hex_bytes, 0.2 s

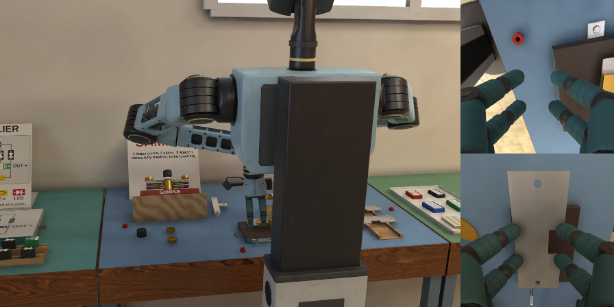R 214 536 1535, 1 100 -1, 19 -1 -98, 34, tips 19 -24 131, 19 27 131, -19 26 131, -19 -24 131. L 87 579 1400, 9 100 1, 1 -1 100, 25, tips 18 21 131, 19 -21 131, -19 -20 131, -19 21 131. Base. Camera 666, 0 26 96, 100 -2 0

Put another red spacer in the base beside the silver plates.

6F67B8845800800800D4880080080080080080080080080080080080088876C8F77FC80683DC6C800800800800800800800800800800800800800800800
